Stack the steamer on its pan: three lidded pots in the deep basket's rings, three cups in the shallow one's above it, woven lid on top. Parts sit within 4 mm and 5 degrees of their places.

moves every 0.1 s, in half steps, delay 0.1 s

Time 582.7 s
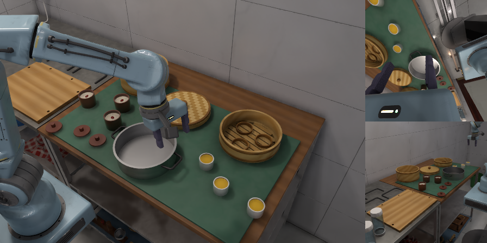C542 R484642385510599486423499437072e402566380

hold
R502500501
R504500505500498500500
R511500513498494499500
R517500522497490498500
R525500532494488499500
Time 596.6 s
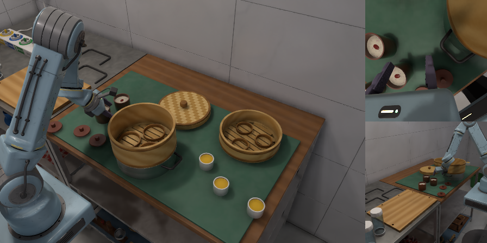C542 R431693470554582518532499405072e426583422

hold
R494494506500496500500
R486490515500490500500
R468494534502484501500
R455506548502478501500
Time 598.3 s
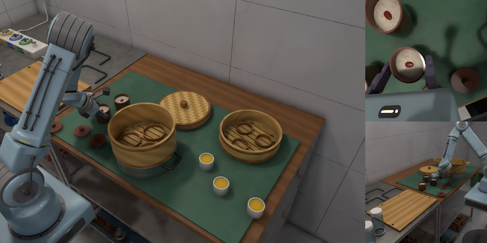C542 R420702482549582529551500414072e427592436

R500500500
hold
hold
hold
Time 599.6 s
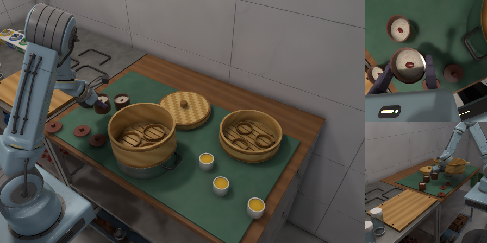C542 R423686480549582528550500413065e421580420

R554418460501504498500e448452404
R560430454501504498500
R565438453500504500500
R570444449
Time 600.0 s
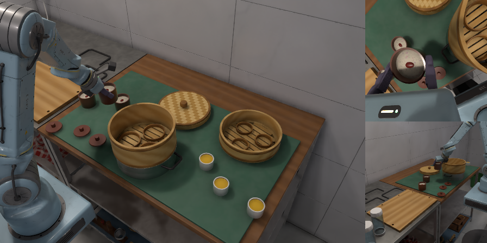C542 R435668471551582527547500412065e410569399

R574452446500504500500
R578460444
R582468442500504500500
R583476440500504500500
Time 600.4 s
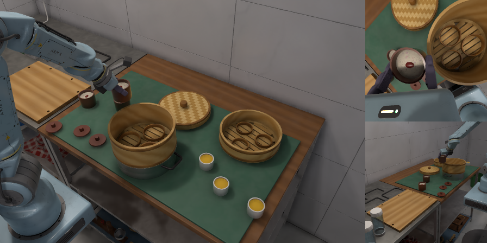C542 R451658459551582526545500411065e397565388

R582486437500504500500
R577500441
R570514449500502500500
R547524465
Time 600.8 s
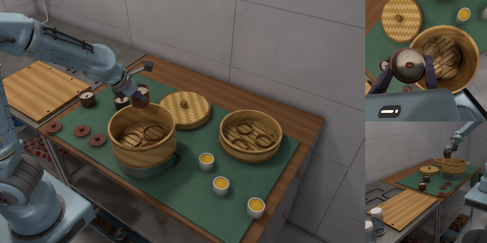C542 R468655446551582524543500410065e397565385

R521524485500502500500
R504514498
R500506500
hold
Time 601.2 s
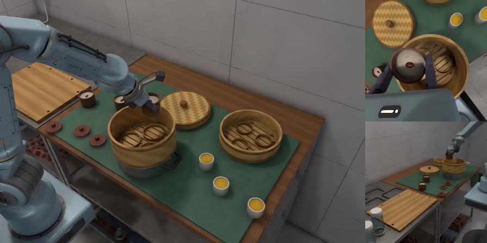C542 R475659442552582523542500409065e404566385

R500500500
R500500500
hold
hold
R500514500
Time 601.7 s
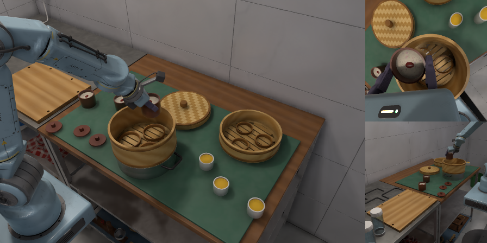C542 R475660441552582523542500409065e404566385

R500528500
R500542500
R500552500
R500554500
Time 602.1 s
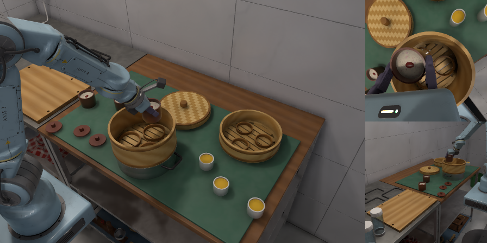C542 R475666441552582523542500409065e408567386

R498558499
R498558499e565522504
R500554500e569526497
R500542500
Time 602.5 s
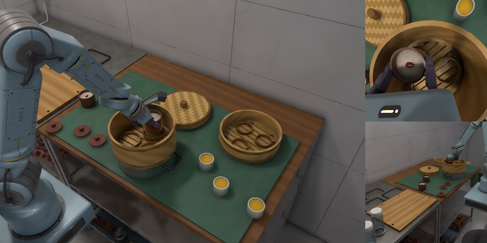C542 R475679441552582523541500409065e419571390

R497526501
R500516500
R501508498
hold
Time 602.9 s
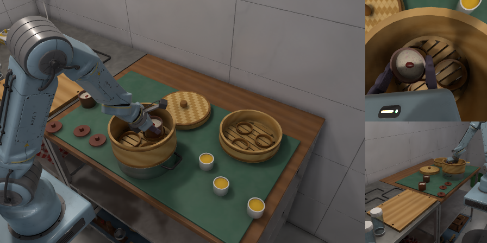C542 R475685441552582523542500409065e429575389

hold
R500500500
hold
R500500500500500500510
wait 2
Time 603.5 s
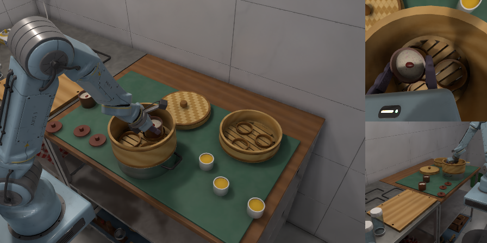C542 R475685441552582524542500409071e429575389

hold
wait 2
R501488498
R502470497
R498442503502500497500
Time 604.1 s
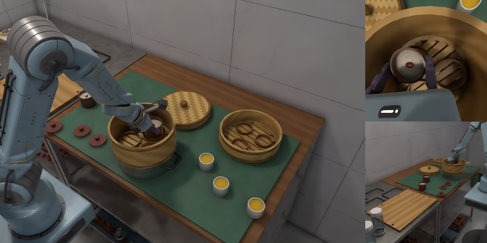C542 R475684441552582524542500409072e428574389

R492422514503500495500
R479418532502500492500
R466426552502500492500
R456452569504500493500
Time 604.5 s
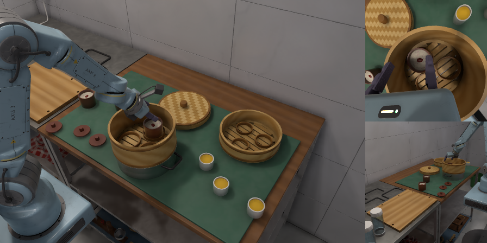C542 R473670444555580525542500409072e411568389

R447478578504500493500
R444502583502500492500
R443518584502500492500e539518544
R445530584504500493500e551524556
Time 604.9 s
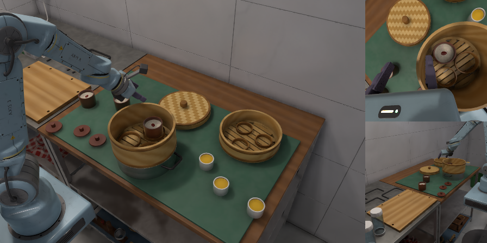C542 R462663460559576527542499409072e407568394

R448538579504500493500
R447546578504500493500
R450550575504500493500
R452556569504500493500
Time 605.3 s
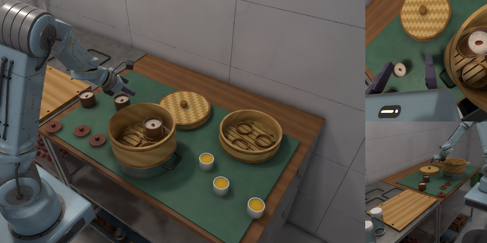C542 R451671478563572528541500409072e417574409

R454562566502500492500
R460566560502498492500
R468564550504498493500e514558583
R480552530
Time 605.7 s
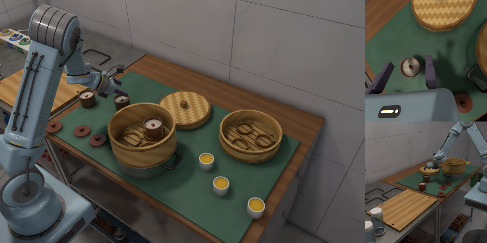C542 R441684492567568530541499409072e422585429

R489536514501500498500
R495516504
R499506502
hold
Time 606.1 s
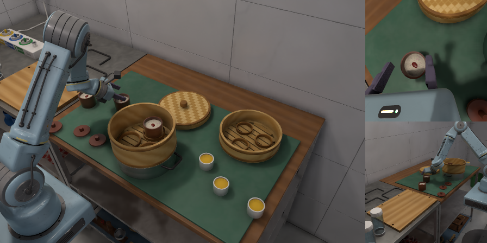C542 R438693497568566531542500409072e423593438

hold
hold
R501512498501500498500
R501526498
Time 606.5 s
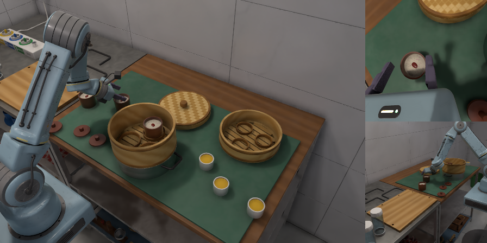C542 R438693497568566531542500409072e423593438

R499532502
R498528503
R498520503
R499512502
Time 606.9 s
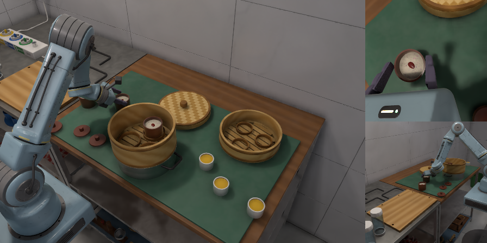C542 R438699497569565532542500409072e424597443

R500504500
R500502500
hold
R500500500498500499483
hold
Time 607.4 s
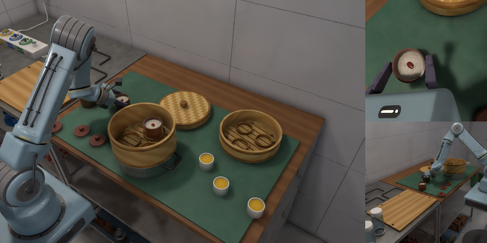C542 R438700497569565532542500409072e424598444

R500500500500500500500
hold
hold
hold
